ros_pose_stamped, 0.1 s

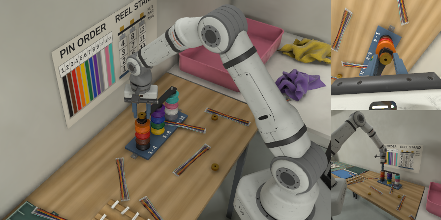R 324 -501 952, 0 0 -100, 91 -40 0, 34. Base. Camera 627 495 1896, -27 -70 -66, -93 36 1
pose: {position: {x: 0.3240, y: -0.5006, z: 0.9516}, orientation: {x: -0.838, y: -0.546, z: 0.000, w: 0.000}}
gripper: {position: 0.0343}
base: {forward: 0.0000, left: 0.0000, turn_left: 0.000}

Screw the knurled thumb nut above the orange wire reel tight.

pose: {position: {x: 0.3239, y: -0.5005, z: 0.9517}, orientation: {x: -0.824, y: -0.567, z: 0.000, w: 0.000}}
